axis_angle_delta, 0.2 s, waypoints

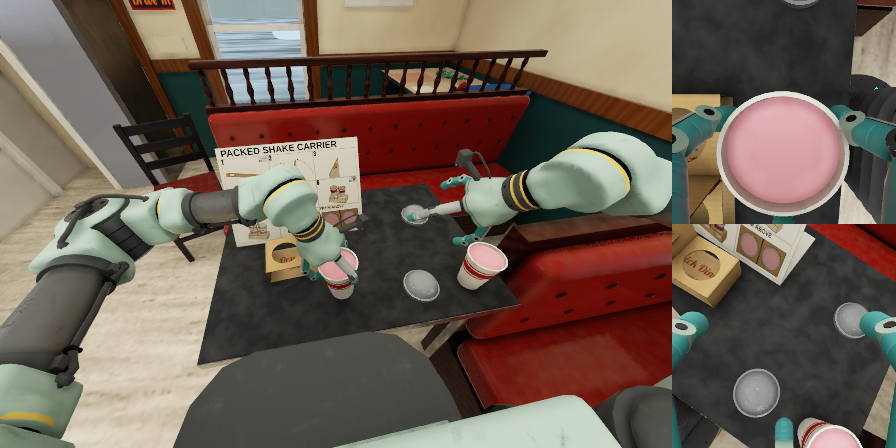R 426 -304 232, 58 26 -77, 17 -96 -20, 132, tips 0 -74 147, 64 37 146, -64 37 146. L 391 -72 134, 2 -36 -93, -84 -52 18, 78, tips 0 47 146, 40 -24 147, -41 -24 147. Base. Camera 106 -16 565, 70 -12 -71, -17 -99 0

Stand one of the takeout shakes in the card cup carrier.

right position: 0.0 0.0 0.0; gripper: 13.1; thumb: 0.0 0.1 0.0; index: 0.0 0.0 0.1; middle: 0.0 0.0 0.1
left position: -0.7 1.4 5.9; rotation: 0.33 0.90 -0.28 0.1; gripper: 6.3; thumb: 0.0 -1.3 -0.2; index: -2.0 1.2 -0.5; middle: 2.1 1.1 -0.4
base: 0.0 0.0 0.0
